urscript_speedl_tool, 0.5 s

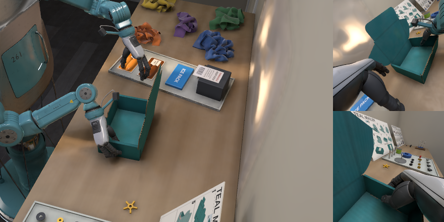R -100 986 754, 54 84 -1, -9 5 -99, 4, tips 17 38 124, 21 57 125, 4 57 124. L -69 887 1063, -9 99 -11, -79 0 61, 90, tips 15 6 124, 21 -99 125, 4 -99 126. Base. Camera 1883, 5 72 69, 100 -7 0

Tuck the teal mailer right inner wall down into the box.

speedl(in_tool([-0.008, -0.001, -0.001, -0.07, 0.01, 0.11]), a=5) # right
rq_move(254) # right
set_thumb([0.001, 0.003, -0.001]) # right
set_index([0.001, -0.001, -0.002]) # right
set_middle([0.002, -0.002, -0.001]) # right
speedl(in_tool([0.000, 0.000, 0.000, 0.00, 0.00, 0.00]), a=5) # left
rq_move(15) # left
set_thumb([0.000, 0.000, 0.000]) # left
set_index([0.000, 0.000, 0.000]) # left
set_middle([0.000, 0.000, 0.000]) # left
set_base([0.000, 0.000, 0.000])
